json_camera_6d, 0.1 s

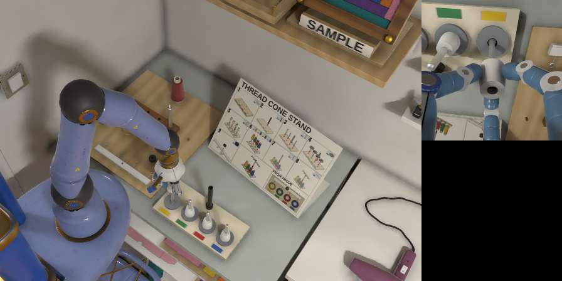R -123 141 1511, -1 55 84, -46 -75 48, 24, tips 0 -20 146, 18 10 146, -17 10 146. Base. Camera 1439, 4 -59 -80
{"arm": {"position": [-0.123, 0.141, 1.511], "rotation": [-0.890, 0.380, -0.254, -0.457, -0.747, 0.483], "gripper": 0.024, "thumb": [0.000, -0.020, 0.146], "index": [0.018, 0.010, 0.146], "middle": [-0.017, 0.010, 0.146]}, "base": [0.000, 0.000, 0.000]}

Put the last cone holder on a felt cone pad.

{"arm": {"position": [-0.124, 0.157, 1.533], "rotation": [-0.890, 0.380, -0.253, -0.456, -0.746, 0.485], "gripper": 0.010, "thumb": [0.000, -0.011, 0.142], "index": [0.006, 0.003, 0.140], "middle": [-0.004, 0.002, 0.140]}, "base": [0.000, 0.000, 0.000]}
